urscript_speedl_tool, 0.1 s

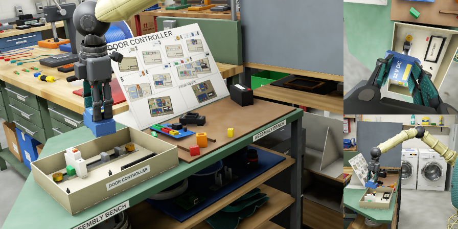R -223 334 980, -11 99 8, 51 13 -85, 46. Camera 487, -3 35 94, 100 10 0

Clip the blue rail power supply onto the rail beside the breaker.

speedl(in_tool([-0.104, 0.021, 0.131, -0.38, 0.10, -0.38]), a=5)
rq_move(174)
